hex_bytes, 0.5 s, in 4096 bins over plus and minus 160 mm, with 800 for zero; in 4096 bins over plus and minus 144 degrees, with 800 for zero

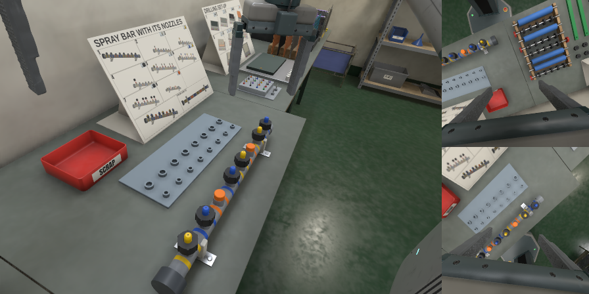R 116 231 518, 0 100 0, 98 0 20, 128. L -258 151 238, 0 100 0, -63 0 -78, 128. Base. Camera 470, 6 61 79, 99 -10 0

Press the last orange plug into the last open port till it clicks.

done
